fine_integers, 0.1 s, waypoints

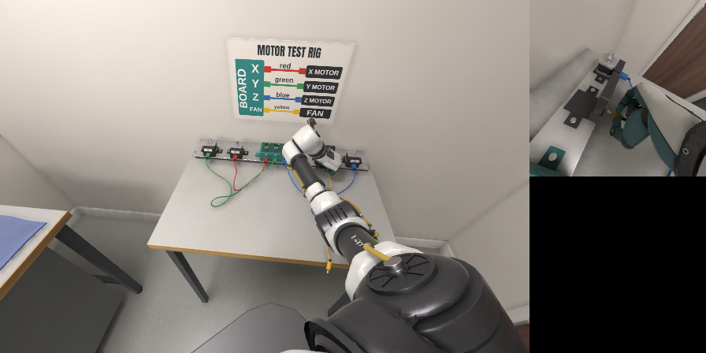R 445 -612 28, 18 -15 -97, -65 -76 0, 1, tips 17 34 106, 19 56 108, 6 44 66, -10 42 58, -22 41 53. Base. Head -34 45. Camera 76 -51 631, 56 -40 -72, -56 -83 2
44468,-61188,2790,28550,-10442,3399,85,1713,3436,10648,1882,5594,10850,629,4448,6557,-1040,4195,5826,-2157,4052,5302,0,0,0,-5980,7767

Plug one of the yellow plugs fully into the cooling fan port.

44621,-61295,2594,28546,-10443,3393,80,1736,3852,10447,1952,5174,10624,627,4435,6431,-1054,4196,5818,-2106,4051,5313,-11,56,1,-6018,7767
